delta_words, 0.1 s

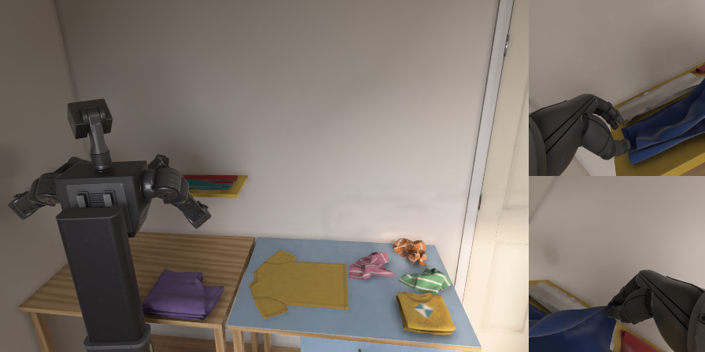R -559 621 1806, -27 74 62, 9 -62 78, 0, tips 12 34 105, 17 42 105, 3 39 105, -11 38 102, -23 40 92. L -815 675 1833, 38 89 27, -10 33 -94, 24, tips 13 -22 104, 20 -58 105, 6 -57 105, -8 -34 55, -18 -33 50. Base. Camera 1906, -2 36 93, 100 5 0

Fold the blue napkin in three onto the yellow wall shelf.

R right 0t502518493i500490496m501495497r500500500l501500500 L right 10 down 1 away 2 tipnear 3 cw 2 tipleft 3 close 5t500499500i500501500m500501500r500500501l501500500 B500500500
